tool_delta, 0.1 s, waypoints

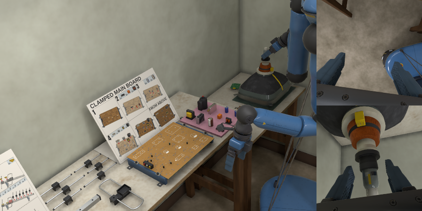R 550 893 1959, -52 71 48, -68 0 -73, 63. L 194 948 1083, -20 98 -1, 63 14 76, 94. Base. Camera 1174, -6 51 86, 99 12 0

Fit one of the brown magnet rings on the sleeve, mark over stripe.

R502505484500500500500 L500500500500500501500 B501500500
